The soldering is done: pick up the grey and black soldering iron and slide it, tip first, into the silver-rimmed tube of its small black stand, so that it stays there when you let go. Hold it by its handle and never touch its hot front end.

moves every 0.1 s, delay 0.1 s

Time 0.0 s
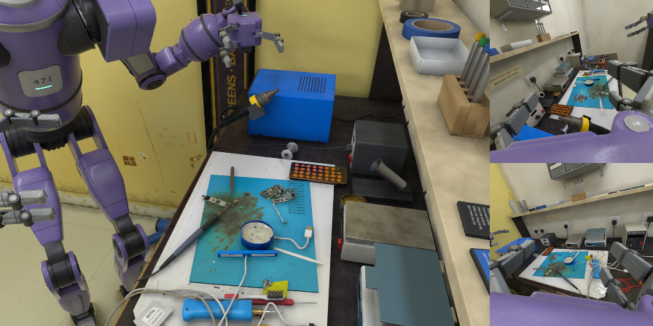C535 R432585369597512521514541410128e327642386 L505593505522513403403503478128e420629559

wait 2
R500499500 L500499500
Re502503494 Le502502502
Re503505491 Le503504504
Re503506489 Le503505504
Re504506488 Le504505505
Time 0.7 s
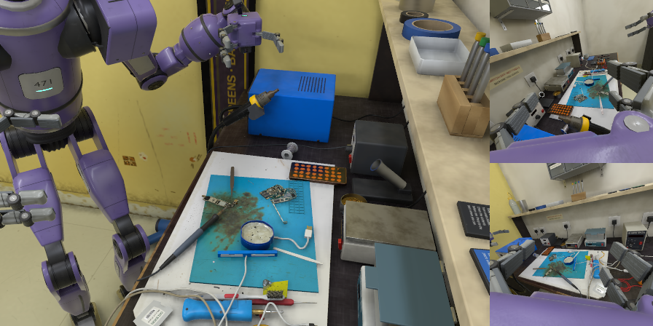C535 R432584369597512521514542410128e328644383 L505593505522513403403502478128e421630560

R500499500e505507486 Le504506505
Re505508485 Le504507506
Re505508483 Le505508506
Re506508482 Le506508506
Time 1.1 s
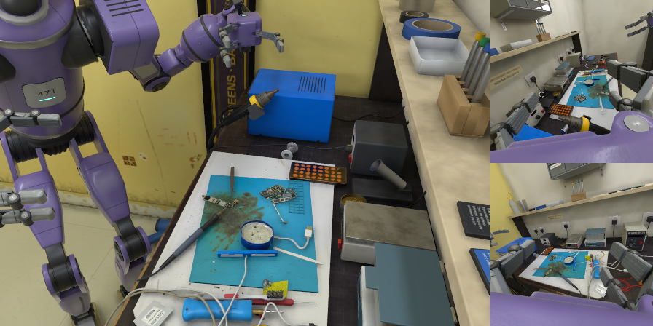C535 R432584369597512521514542410128e330647377 L505592505522513403403502478128e423633563

Re506508482 Le505507506
Re506507482 Le505507506
Re507507482 Le505507505
Re507507482 Le505507505
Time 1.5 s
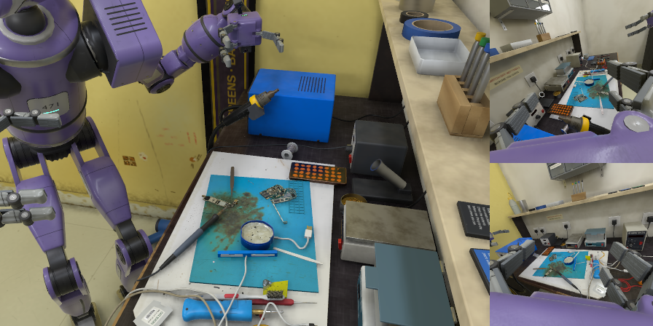C535 R432584370597512521514542410128e333651369 L505592505522513403403503478128e425636566

Re507506481 Le505507505
Re507506481 Le506507504
Re507505481 L500500500e506508504
Re507505482 Le505507503
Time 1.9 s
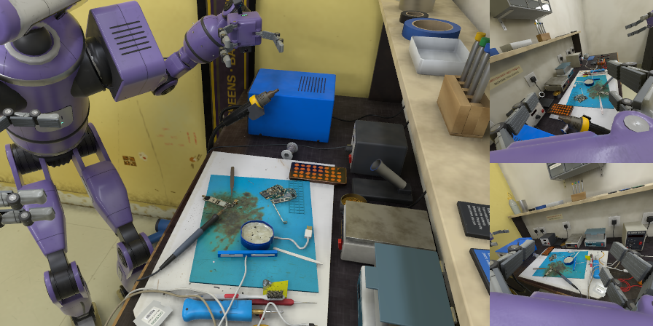C535 R432584369597512521514542410128e336653360 L505592505522513403403502478128e427639568

R500500500e506504485 Le504505503
Re504503489 L500501500e503504502
R500501500e503503491 Le503504501
Re503503494
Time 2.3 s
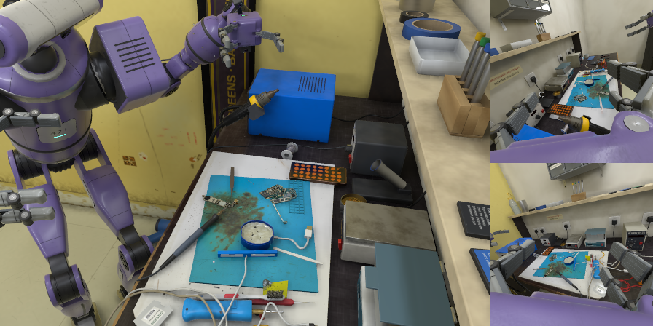C535 R432584369597512521514541410128e339654355 L505592505522513403403503478128e429641569

hold
hold
hold
hold
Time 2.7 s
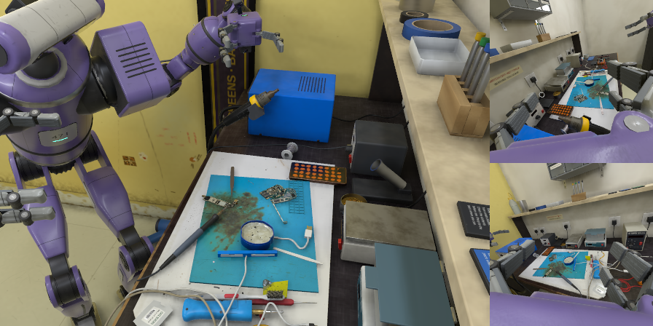C535 R432584370597512521514541410128e339654354 L505592505522513403403503478128e429641569

hold
L500500499501501499500
L501499496502501497500
L502499494504502495500
L503498491506504494500
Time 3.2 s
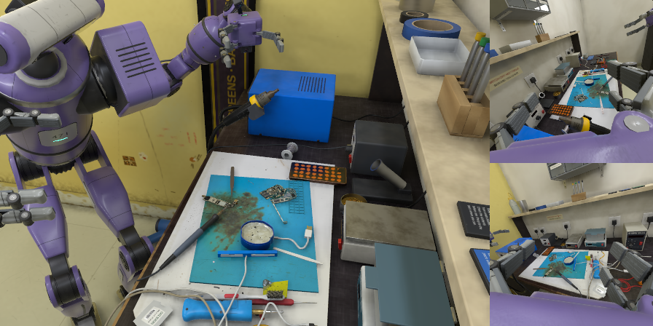C535 R432584370597512521514541410128e339654354 L506592504521514403402506479128e431640570

L504496488507505492500e515486506
L504496486508506489500e516485506
L504496483509507487500e521484504
L505495480511508485500e526481503
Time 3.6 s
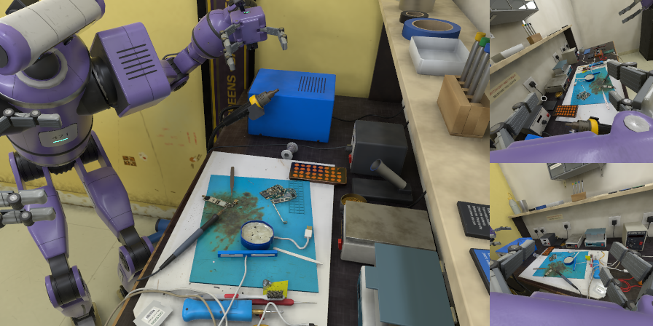C535 R432584369597512521514541410128e339654353 L507591499516523404403522489128e439634572

L505496478512510484500e528477503
L505496475513512482500e530473502
L505497472513513481500e533471499
L504497470514515480500e536470496
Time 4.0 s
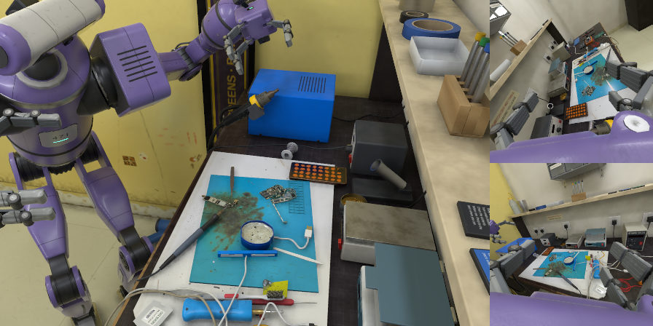C535 R432584370597512521514541410128e339654353 L510589488508538408412546512128e453622573

L503499468514517479500e537468493
L502500466514519478500e537467490
L501501464514521477500e538466486
L499503462514523477500e539464481
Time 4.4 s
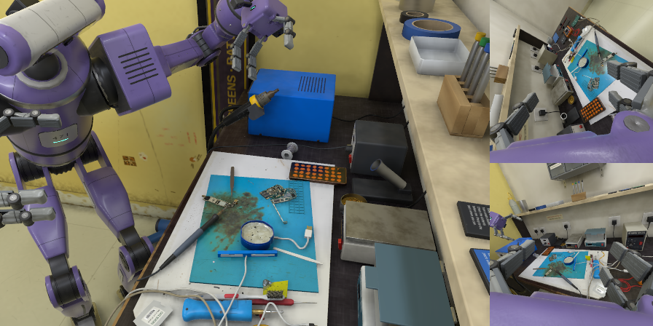C535 R432584370597512521514541410128e339654354 L511588474499557418439565546128e470607568

L497505460514524478500e540466476
L496507459514526478500e539468473
L495509459513528478500e537466468
L492511459512529479500e535468463
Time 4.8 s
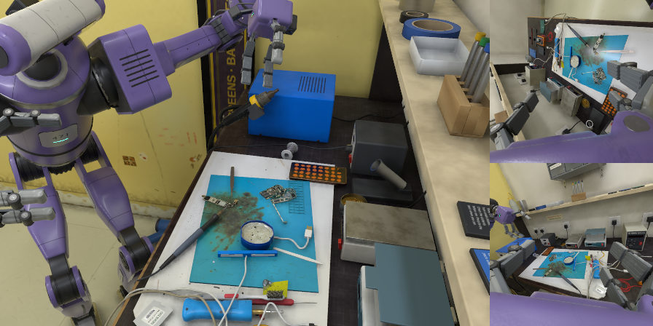C535 R432584370597512521514541410128e339654354 L510591456493575435487564575128e488592556

L490513459512530480500e534471458
L488515459512532481500e532475456
L485517460511533482500e528476453
L483518461510533484500e525480451
